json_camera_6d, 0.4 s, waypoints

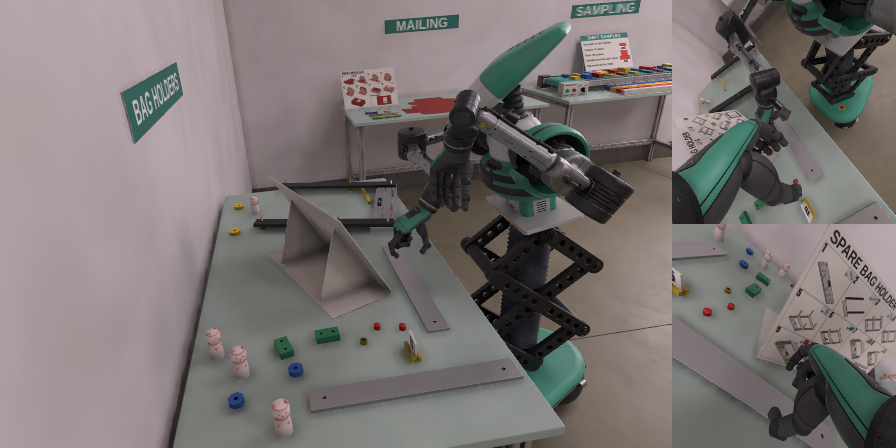R 203 84 1269, 7 90 43, -98 15 -15, 39, tips 15 10 116, 15 84 116, 6 43 74, -10 40 66, -21 39 59. L 273 -47 1018, 9 98 15, 8 15 -99, 59, tips 15 -10 125, 21 -84 126, 4 -84 126, -12 -84 122, -28 -86 109. Base. Camera 717, -7 -90 -43
{"right": {"position": [0.203, 0.084, 1.269], "rotation": [0.200, 0.409, -0.890, -0.977, 0.150, -0.150], "gripper": 0.039, "thumb": [0.015, 0.010, 0.116], "index": [0.015, 0.084, 0.116], "middle": [0.006, 0.043, 0.074], "ring": [-0.010, 0.040, 0.066], "little": [-0.021, 0.039, 0.059]}, "left": {"position": [0.273, -0.047, 1.018], "rotation": [0.993, -0.100, 0.061, 0.076, 0.146, -0.986], "gripper": 0.059, "thumb": [0.015, -0.010, 0.125], "index": [0.021, -0.084, 0.126], "middle": [0.004, -0.084, 0.126], "ring": [-0.012, -0.084, 0.122], "little": [-0.028, -0.086, 0.109]}, "base": [0.000, 0.000, 0.000]}

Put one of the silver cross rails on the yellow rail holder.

{"right": {"position": [0.210, 0.124, 1.270], "rotation": [0.158, 0.407, -0.899, -0.985, 0.125, -0.116], "gripper": 0.039, "thumb": [0.015, 0.010, 0.116], "index": [0.014, 0.084, 0.116], "middle": [0.006, 0.043, 0.074], "ring": [-0.010, 0.041, 0.067], "little": [-0.021, 0.039, 0.059]}, "left": {"position": [0.273, -0.047, 1.019], "rotation": [0.993, -0.101, 0.061, 0.076, 0.146, -0.986], "gripper": 0.059, "thumb": [0.015, -0.010, 0.125], "index": [0.021, -0.084, 0.126], "middle": [0.004, -0.084, 0.126], "ring": [-0.012, -0.084, 0.122], "little": [-0.028, -0.086, 0.109]}, "base": [0.000, 0.000, 0.000]}
